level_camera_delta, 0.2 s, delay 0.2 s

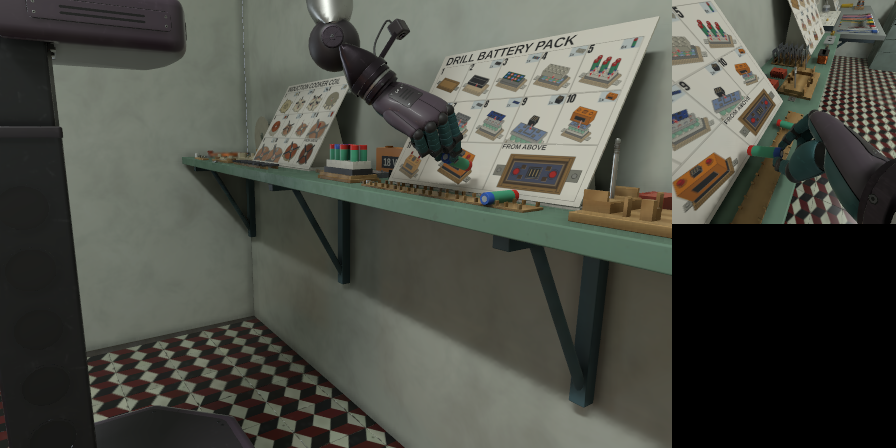R 170 35 734, 46 79 42, 60 7 -79, 5, tips 15 32 124, 16 60 125, 6 45 63, -10 42 56, -22 42 51. Base. Camera 907, 0 19 98, 100 0 0

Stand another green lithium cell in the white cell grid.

R465451589481477545495t502516495i502485495m500500500r500501499l500500500 B500500500
